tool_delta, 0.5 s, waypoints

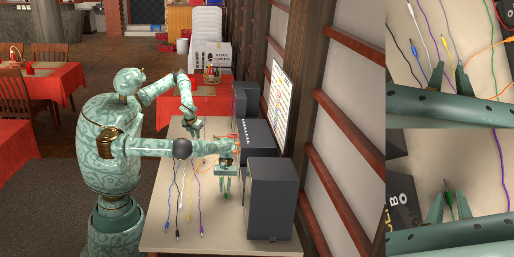R 156 966 1336, -2 92 -38, -100 -2 2, 24. L 16 855 1694, 20 93 31, 84 0 -55, 24. Base. Camera 1013, 0 43 90, 100 0 0

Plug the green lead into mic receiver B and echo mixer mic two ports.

R484494530500500501500 L500500500 B500500500
